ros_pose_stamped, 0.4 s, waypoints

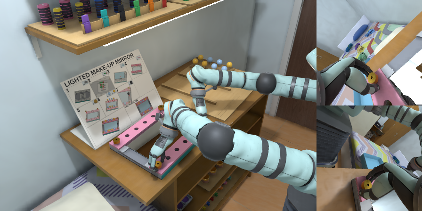R 606 38 50, -1 0 -100, -59 81 1, 31, tips 13 18 105, 18 61 105, 3 61 105. L 617 323 49, 0 0 -100, 2 -100 0, 31, tips 13 -17 104, 17 -61 105, 4 -62 105. Base. Camera 180 838 754, 53 -64 -56, -79 -61 -5
right_pose: {position: {x: 0.6063, y: 0.0376, z: 0.0499}, orientation: {x: 0.308, y: -0.951, z: -0.003, w: 0.003}}
right_gripper: {position: 0.0311}
right_thumb: {thumb_x: 0.0127, thumb_y: 0.0178, thumb_z: 0.1047}
right_index: {index_x: 0.0177, index_y: 0.0615, index_z: 0.1049}
right_middle: {middle_x: 0.0031, middle_y: 0.0615, middle_z: 0.1051}
left_pose: {position: {x: 0.6166, y: 0.3228, z: 0.0493}, orientation: {x: 1.000, y: 0.009, z: -0.002, w: 0.002}}
left_gripper: {position: 0.0312}
left_thumb: {thumb_x: 0.0129, thumb_y: -0.0174, thumb_z: 0.1044}
left_index: {index_x: 0.0175, index_y: -0.0609, index_z: 0.1049}
left_middle: {middle_x: 0.0037, middle_y: -0.0616, middle_z: 0.1052}
base: {forward: 0.0000, left: 0.0000, turn_left: 0.000}

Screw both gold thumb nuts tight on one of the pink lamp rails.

right_pose: {position: {x: 0.6062, y: 0.0375, z: 0.0499}, orientation: {x: 0.307, y: -0.952, z: -0.002, w: 0.003}}
right_gripper: {position: 0.0066}
right_thumb: {thumb_x: 0.0139, thumb_y: 0.0361, thumb_z: 0.0999}
right_index: {index_x: 0.0176, index_y: 0.0503, index_z: 0.1032}
right_middle: {middle_x: 0.0041, middle_y: 0.0538, middle_z: 0.1035}
left_pose: {position: {x: 0.6167, y: 0.3228, z: 0.0491}, orientation: {x: 1.000, y: 0.009, z: -0.002, w: 0.002}}
left_gripper: {position: 0.0068}
left_thumb: {thumb_x: 0.0141, thumb_y: -0.0343, thumb_z: 0.1006}
left_index: {index_x: 0.0175, index_y: -0.0505, index_z: 0.1032}
left_middle: {middle_x: 0.0036, middle_y: -0.0538, middle_z: 0.1032}
base: {forward: 0.0000, left: 0.0001, turn_left: 0.000}
